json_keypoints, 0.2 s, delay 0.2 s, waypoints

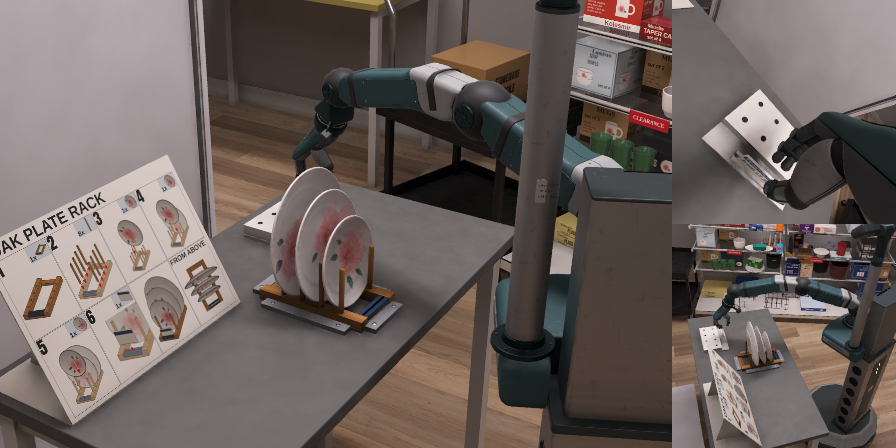R 567 536 112, 1 -28 -96, 45 86 -24, 21, tips 15 29 124, 24 65 125, 7 65 125. Base. Camera -1222 312 939, 89 10 -45, 11 -99 0
{"arm": {"points": [565.5, 568.9, 226.8, 557.9, 517.9, 116.6, 576.5, 553.5, 106.6], "thumb": [15.0, 28.7, 124.2], "index": [23.5, 64.8, 125.2], "middle": [6.7, 65.4, 125.4]}, "base": [0.0, 0.0, 0.000]}

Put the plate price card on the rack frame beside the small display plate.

{"arm": {"points": [573.3, 572.8, 199.7, 566.1, 521.4, 89.5, 585.2, 557.7, 79.4], "thumb": [14.7, 29.1, 124.6], "index": [23.7, 64.8, 125.9]}, "base": [0.1, 0.0, 0.000]}
